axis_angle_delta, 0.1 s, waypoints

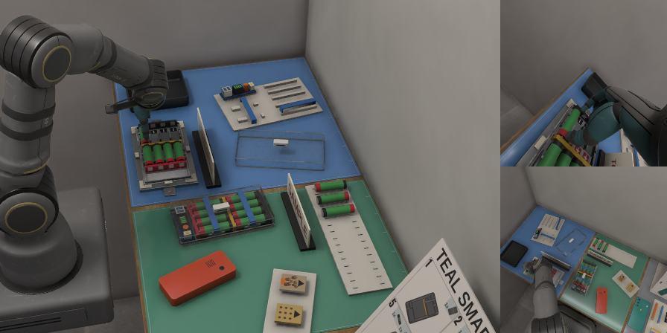R 280 311 49, 0 0 -100, -1 100 0, 27, tips 13 12 105, 13 66 105, 6 37 63. Base. Camera 223 -973 1043, 16 74 -66, 98 -21 1

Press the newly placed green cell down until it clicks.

position: 0.0 0.0 -1.6; gripper: 2.7; thumb: 0.0 0.0 0.0; index: 0.0 0.0 0.0; middle: 0.0 0.0 0.0
base: 0.0 -0.1 0.0
